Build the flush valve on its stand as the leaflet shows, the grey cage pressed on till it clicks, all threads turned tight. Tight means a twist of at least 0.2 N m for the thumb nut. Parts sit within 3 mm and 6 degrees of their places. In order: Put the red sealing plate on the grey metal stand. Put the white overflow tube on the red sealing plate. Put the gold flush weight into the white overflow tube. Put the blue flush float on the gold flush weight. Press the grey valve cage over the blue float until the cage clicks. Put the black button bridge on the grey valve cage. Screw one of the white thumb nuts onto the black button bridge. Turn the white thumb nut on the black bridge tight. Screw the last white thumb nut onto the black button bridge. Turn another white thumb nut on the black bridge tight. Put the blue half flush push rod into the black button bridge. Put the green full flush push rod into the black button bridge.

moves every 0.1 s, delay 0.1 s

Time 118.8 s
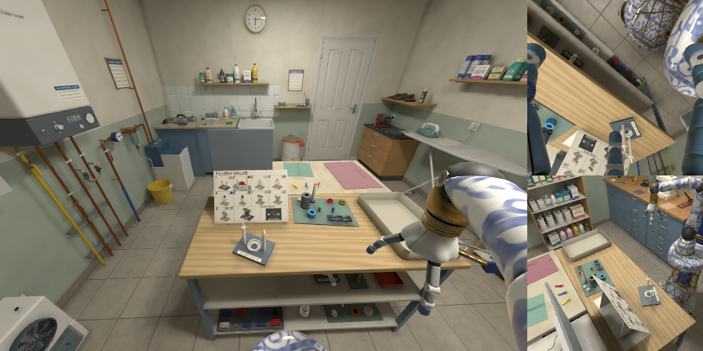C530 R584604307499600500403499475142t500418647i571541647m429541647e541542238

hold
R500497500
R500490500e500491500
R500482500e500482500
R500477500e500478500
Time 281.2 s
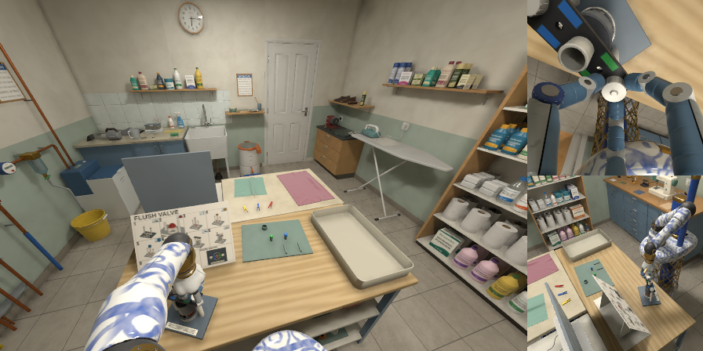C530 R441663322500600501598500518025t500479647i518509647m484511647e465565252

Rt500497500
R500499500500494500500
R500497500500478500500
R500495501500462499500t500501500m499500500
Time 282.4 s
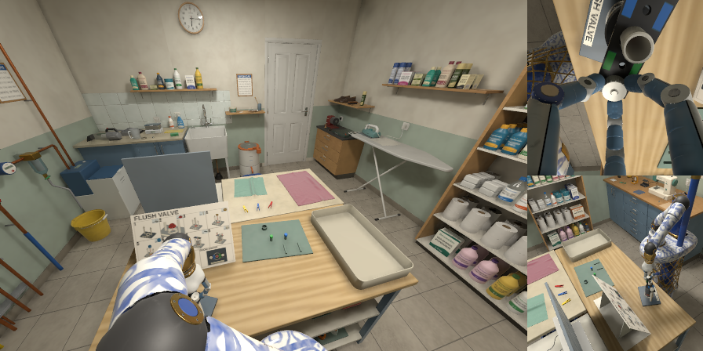C530 R441663322500600501539499592023t500478647i516510647m485508647e472558259

R499500500500549500500t500521491i477488486m519488487
R500500500500548500500t500521490i477487485m520487486
R500500501500548500500t500519490m519486486
R500500501500548499500m518485487e486516488
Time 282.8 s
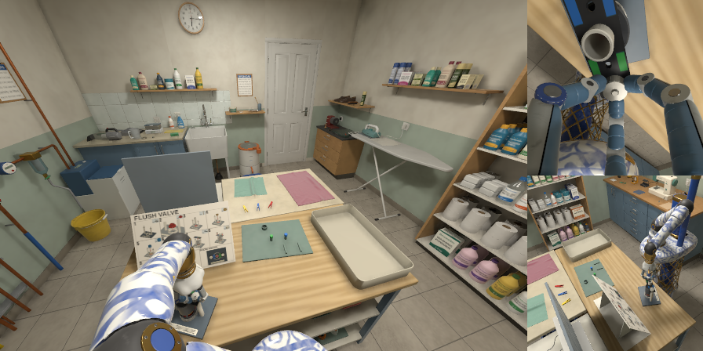C530 R441663322500600500588500548019t500481647i516509646m488510646e467563254

R500499501500548499500i476491486m516482487
R500499501500548500500i475494487m514479487
R501499501500548500500i474496487m513477487e488517490
R501499501500541499500i473497487m512475487
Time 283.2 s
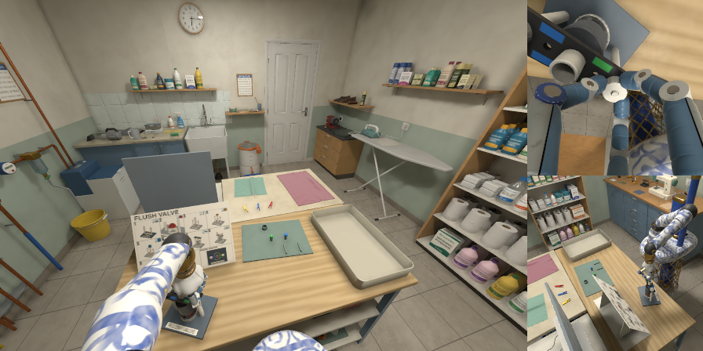C530 R441663322500600500598500479019t500482646i517503646m491514645e462569250

R501499500500524499500i473499487m511473487
Ri476503489m511470486
R499499499500502500500t501518491i476505489m510469485
hold
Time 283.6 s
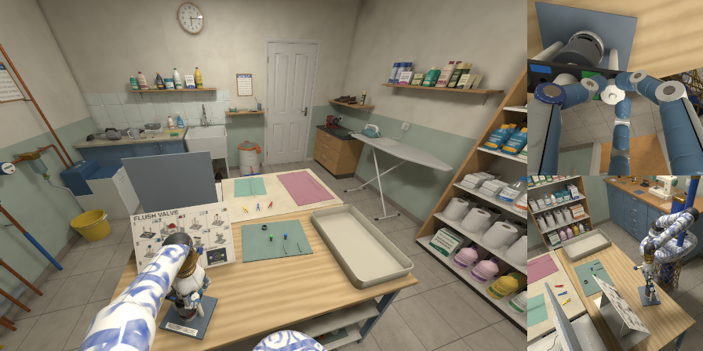C530 R441663322500600500583500444018t500482646i515500645m492516645e459573247

Rt501518491i476507489
Rt501512494i484503493m511481490
Rt500503499i497500499m502495499
Rt500499500i501497500m500501500
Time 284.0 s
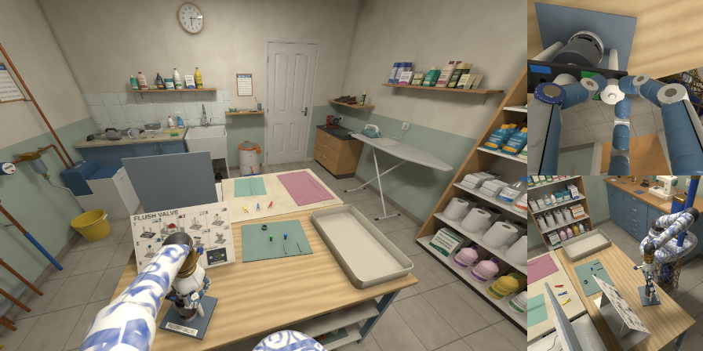C530 R441663322500600501582500443018t500482646i513506645m491515645e459573248

R499499499i502497500m499501500
Rt500499499i502497499m498500499
Rt500498500i502498499m497500500
Rt500495499i505502499m492501500
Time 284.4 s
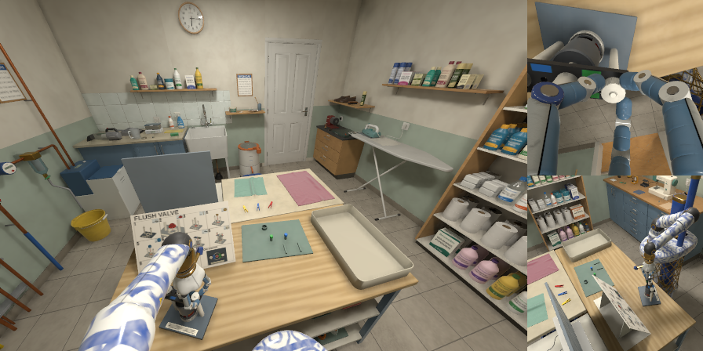C530 R441663322500600500582500443023t500479646i517504646m490517645e459573247

Rt500495500i505506500m489498501
Rt500498500i504508501m492496501
Ri501506502m495496501
R500497500i500503501
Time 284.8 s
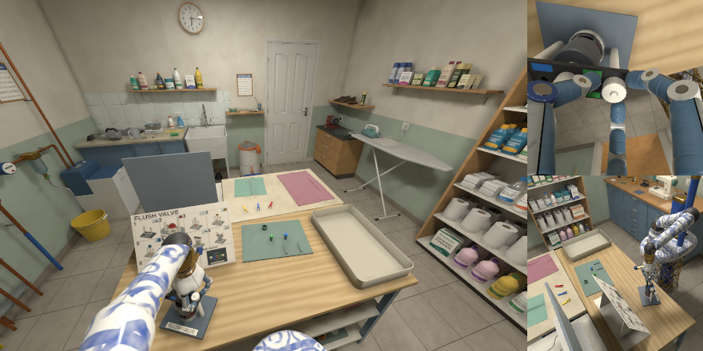C530 R441663322500600500582500443033t500475646i522510646m480515646e459573248

R500489500
R503480502t500503500i497499500m502498500
R510471510500499500500t500503499i495498498m504496498
R518470519t500500501i499500500m500499500
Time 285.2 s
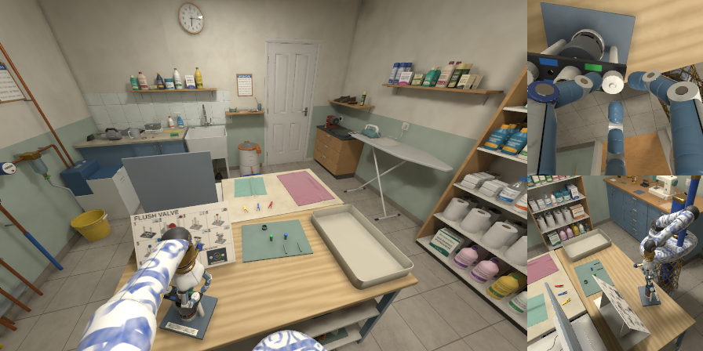C530 R442657323500600500582500443031t500477646i520511647m480512647e461571247

R529485529500498500500t500501500i497499499m503498499
R536502536500498500500t500508497i490494496m510494496e499498531
R539510539500498500500t500501500i500499500m501500500e497501536
R539511540500497500500i503502502m497502502e498502539
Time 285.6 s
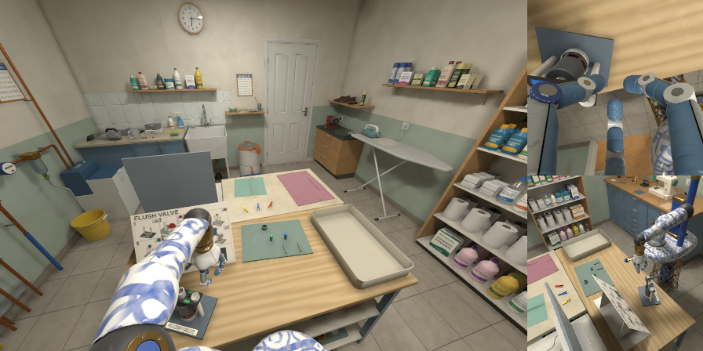C530 R455652336500600500584500446018t500482645i514508644m486508644e463567256

R538511538
R539511539501498500500i503502501
R539511539501497500500
R538510539
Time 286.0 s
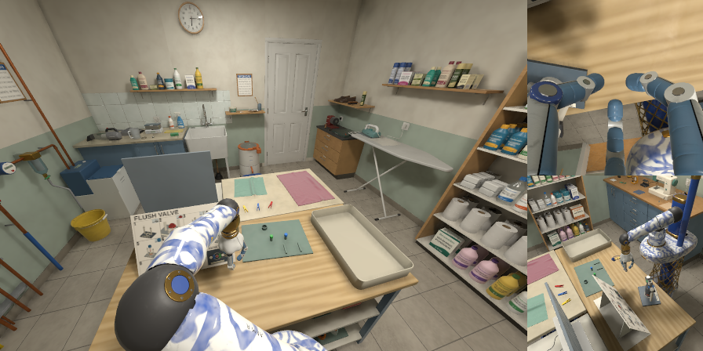C530 R472658353500600500586500449028t500478646i519511647m481511647e463568274

R538510539501498500500
R538511538501497500500
R539511539e511514543
R539511539501498500500e514516542
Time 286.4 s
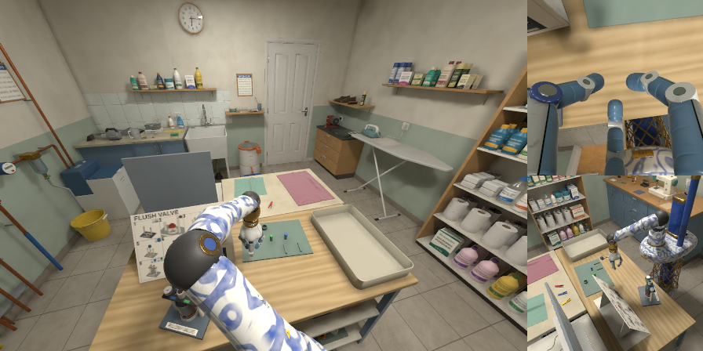C530 R488663369500600499588500452028t500478646i519511646m481511647e467571293

R538511538501497500500e518516541
R539511539e521518541
R539510539501498500500
R538510539501497500500
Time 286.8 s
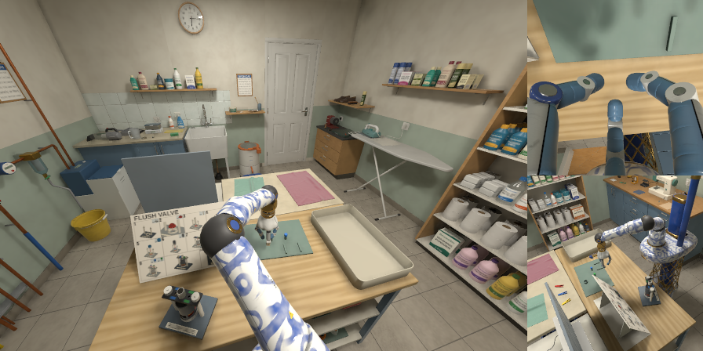C530 R505667386500600499589499455028t500478646i519511646m481511647e475579312

R539510539
R538512538501498500500
R536517536501498500500
R531523532502498500500
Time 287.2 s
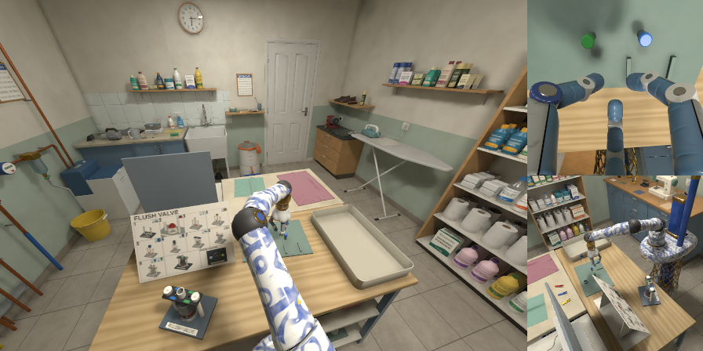C530 R522673402500600498591499459028t500478646i519511646m481511647e489588329

R520529521
R509528511e509521511
R502516504e501511504
R500505501501499500500e498504501
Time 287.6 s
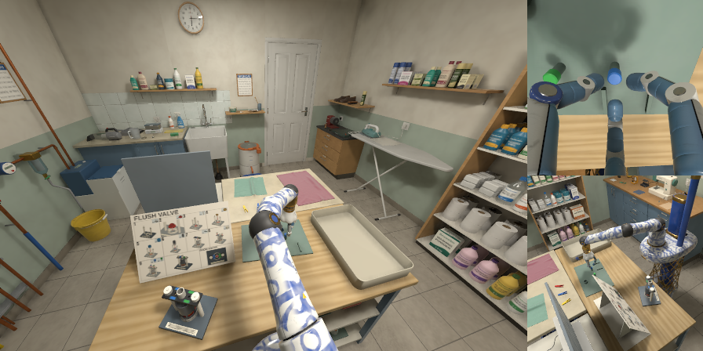C530 R530684410500600499592499460028t500478646i519511646m481511647e499599337

hold
hold
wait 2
R499499500
hold
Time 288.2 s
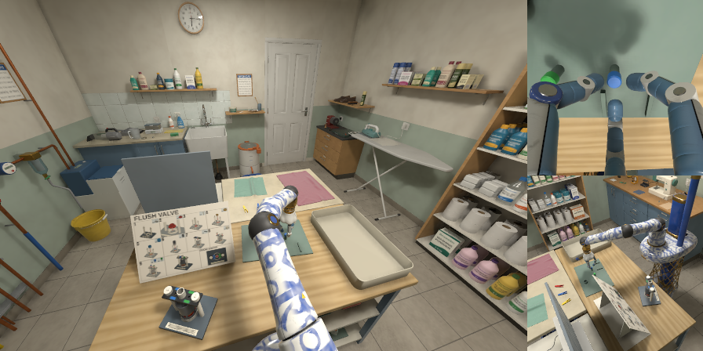C530 R529685410500600500592500461028t500478646i519511646m481511647e498600338

hold
hold
R500504500
R501509499
